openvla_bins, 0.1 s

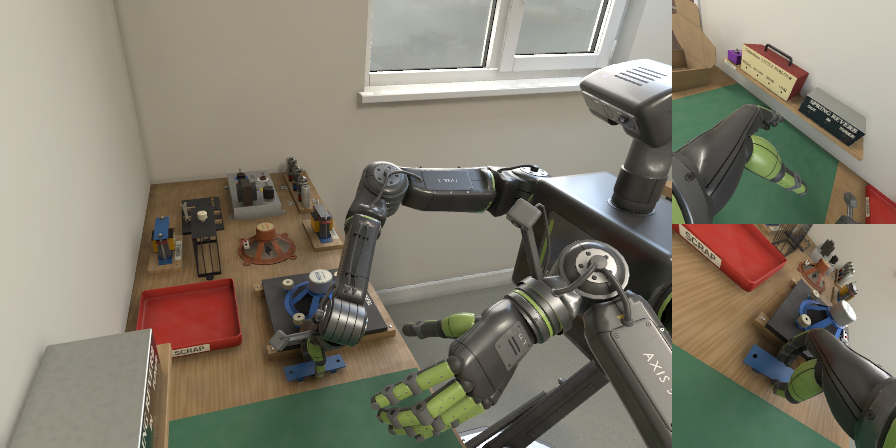R -41 278 891, -2 87 50, -34 -47 81, 29, tips 15 24 124, 24 69 126, 6 68 124, -10 41 61, -21 40 56. L 70 155 495, -78 32 53, 37 -46 81, 96, tips 15 12 123, 21 -106 124, 4 -106 125, -13 -107 122, -28 -104 102. Base. Camera 698, 2 -87 -49

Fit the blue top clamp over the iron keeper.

128 128 128 128 128 128 38 128 128 128 128 128 128 128 128 128 128 128 128 128 128 127 128 128 128 128 128 128 255 128 128 128 128 128 128 128 128 128 128 128 128 128 128 128 128 128 128
